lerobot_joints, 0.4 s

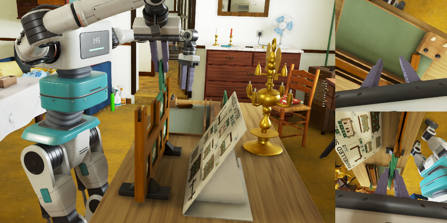R joints 112 44 -91 71 -49 97 113, 499 -184 361, -11 52 -85, -97 -23 -2, 17. L joints 116 89 -114 104 -84 92 -115, 365 467 149, -1 -9 -100, -76 65 -5, 52. Torso joints 386. Base. Camera 914 -1184 546, -35 89 -29, 93 37 3
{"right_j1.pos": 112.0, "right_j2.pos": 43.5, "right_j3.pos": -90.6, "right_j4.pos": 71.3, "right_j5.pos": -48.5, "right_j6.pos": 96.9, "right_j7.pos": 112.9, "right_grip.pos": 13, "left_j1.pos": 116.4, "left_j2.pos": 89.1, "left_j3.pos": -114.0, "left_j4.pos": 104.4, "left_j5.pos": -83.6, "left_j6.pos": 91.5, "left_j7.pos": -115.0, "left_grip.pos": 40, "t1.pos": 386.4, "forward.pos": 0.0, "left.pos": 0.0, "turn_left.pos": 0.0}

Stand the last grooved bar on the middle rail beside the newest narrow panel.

{"right_j1.pos": 108.4, "right_j2.pos": 51.1, "right_j3.pos": -91.4, "right_j4.pos": 73.4, "right_j5.pos": -50.8, "right_j6.pos": 97.8, "right_j7.pos": 106.3, "right_grip.pos": 0, "left_j1.pos": 117.9, "left_j2.pos": 98.9, "left_j3.pos": -117.3, "left_j4.pos": 101.8, "left_j5.pos": -93.3, "left_j6.pos": 91.4, "left_j7.pos": -140.3, "left_grip.pos": 40, "t1.pos": 386.1, "forward.pos": 0.0, "left.pos": 0.1, "turn_left.pos": 0.0}
